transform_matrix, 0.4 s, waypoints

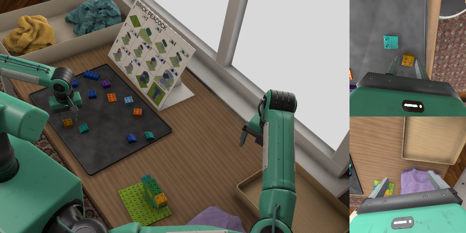R 623 -416 279, 0 0 -100, 0 -100 0, 110. L 488 285 35, 0 1 -100, -84 54 0, 43. Camera -204 -578 1225, 60 34 -73, 58 -81 10
right matrix: 1.000 -0.001 -0.005 0.623 -0.001 -1.000 0.001 -0.416 -0.005 -0.001 -1.000 0.279; gripper: 0.110
left matrix: -0.537 -0.843 0.002 0.488 -0.843 0.537 0.006 0.285 -0.006 0.001 -1.000 0.035; gripper: 0.043

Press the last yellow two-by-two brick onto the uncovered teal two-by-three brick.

right matrix: 1.000 -0.001 -0.005 0.623 -0.001 -1.000 0.000 -0.416 -0.005 0.000 -1.000 0.279
left matrix: -0.537 -0.843 0.003 0.487 -0.843 0.537 0.005 0.285 -0.006 0.000 -1.000 0.021
